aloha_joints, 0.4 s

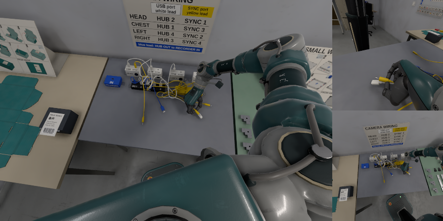R joints 69 47 -123 68 -41 67 79, 361 -267 31, -43 -10 -90, -25 97 1, 1, tips 17 35 106, 20 56 107, 6 45 63, -10 42 57, -22 41 51. Torso joints 843. Base. Head -18 65. Camera 111 -24 742, 39 -13 -91, -31 -95 0
[1.203, 0.824, -2.147, 1.182, -0.711, 1.174, 1.382, 0.01, 0.017, 0.035, 0.106, 0.020, 0.056, 0.107, 0.006, 0.045, 0.063, -0.010, 0.042, 0.057, -0.022, 0.041, 0.051, 0.843, 0.000, 0.000, 0.000, -0.316, 1.142]

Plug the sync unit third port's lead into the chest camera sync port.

[1.146, 0.793, -2.135, 1.118, -0.698, 1.166, 1.343, 0.00, 0.018, 0.042, 0.103, 0.021, 0.049, 0.104, 0.006, 0.044, 0.063, -0.010, 0.042, 0.056, -0.022, 0.041, 0.051, 0.843, 0.000, 0.000, 0.000, -0.316, 1.142]
